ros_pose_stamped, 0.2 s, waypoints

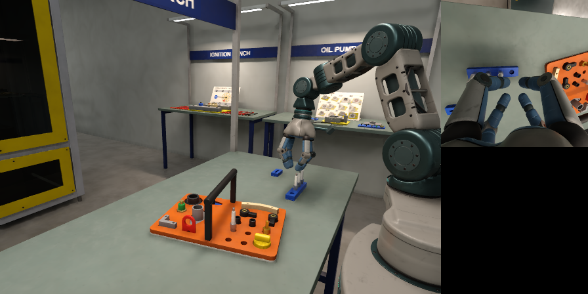R 407 -308 120, 1 20 -98, 67 72 16, 31, tips 0 -25 157, 25 0 157, 0 25 157, -25 0 157. Base. Camera 131 551 413, 55 -80 -26, -82 -57 1
pose: {position: {x: 0.4069, y: -0.3084, z: 0.1202}, orientation: {x: -0.360, y: -0.927, z: -0.097, w: 0.031}}
gripper: {position: 0.0312}
thumb: {thumb_x: 0.0000, thumb_y: -0.0253, thumb_z: 0.1571}
index: {index_x: 0.0250, index_y: 0.0000, index_z: 0.1572}
middle: {middle_x: 0.0000, middle_y: 0.0249, middle_z: 0.1572}
ring: {ring_x: -0.0251, ring_y: 0.0000, ring_z: 0.1570}
base: {forward: 0.0000, left: 0.0000, turn_left: 0.000}

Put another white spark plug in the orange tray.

pose: {position: {x: 0.4047, y: -0.3312, z: 0.1201}, orientation: {x: -0.369, y: -0.924, z: -0.097, w: 0.040}}
gripper: {position: 0.0315}
index: {index_x: 0.0251, index_y: 0.0000, index_z: 0.1572}
middle: {middle_x: 0.0000, middle_y: 0.0247, middle_z: 0.1571}
ring: {ring_x: -0.0256, ring_y: 0.0000, ring_z: 0.1571}
